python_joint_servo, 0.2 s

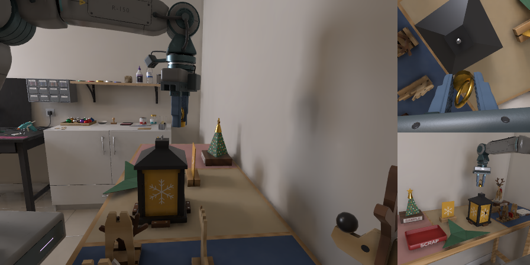R joints -28 17 -14 77 4 87 -147, 533 143 251, -1 0 -100, 33 94 -1, 27. Torso joints 405. Camera 579 -365 327, 0 98 -20, 100 0 3
arm.servo_j([-0.480, 0.296, -0.252, 1.344, 0.073, 1.521, -2.572])
arm.gripper.move(0.027)
torso.move(0.405)

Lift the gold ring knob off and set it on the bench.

arm.servo_j([-0.437, 0.419, -0.293, 1.234, 0.119, 1.516, -2.383])
arm.gripper.move(0.000)
